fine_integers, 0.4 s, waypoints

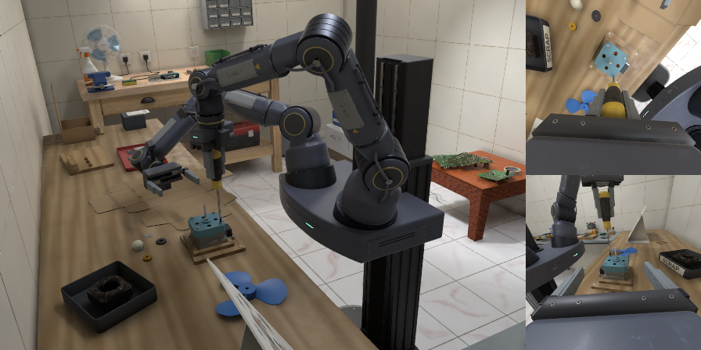R 469 -198 131, -26 96 -7, 97 26 0, 110. L 405 -17 226, 1 0 -100, -87 -49 0, 29. Base. Camera 698 995 640, -36 -85 -38, -91 40 -5
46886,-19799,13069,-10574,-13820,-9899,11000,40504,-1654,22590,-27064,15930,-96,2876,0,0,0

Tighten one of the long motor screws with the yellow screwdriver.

46890,-19795,13070,-10572,-13821,-9901,11000,40388,-1651,22419,-23290,21119,-74,0,4,0,-3
